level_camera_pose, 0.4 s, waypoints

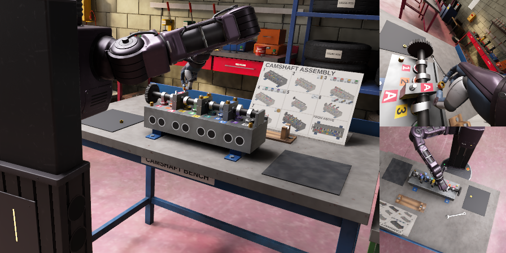R 2 276 1300, -1 100 0, -36 0 93, 12, tips 16 22 91, 15 56 92, 6 38 53, -8 36 47, -19 35 43. Base. Camera 445, 2 31 95, 100 -5 0
R500569575499600500464500593012t500500500i500500500m500500500r500500500l500500500 B500500500

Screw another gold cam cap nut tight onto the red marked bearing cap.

R502569580499600500464500593011i500497499r500499500l501499500
